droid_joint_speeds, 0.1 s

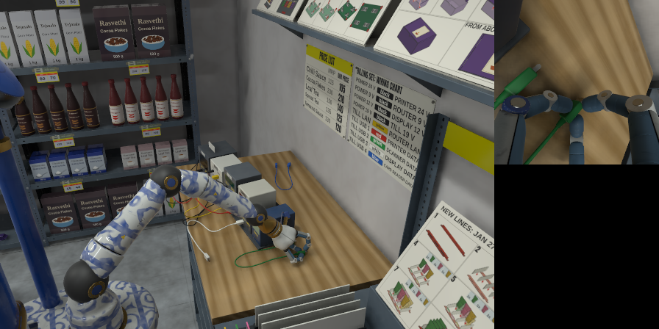R joints -23 51 -27 85 9 9 80, 759 7 862, 65 -19 -73, 11 -93 34, 15, tips 0 -14 133, 14 8 133, -14 8 132. Torso joints 477. Base. Camera 119 -898 1790, 38 80 -46, 90 -43 -2

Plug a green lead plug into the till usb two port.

[0.00, 0.01, 0.00, 0.01, 0.00, -0.01, 0.00, 0.94, 0.000, -0.015, 0.000, -0.010, -0.003, 0.000, 0.010, -0.010, 0.000, 0.000, 0.000, 0.000, 0.00]
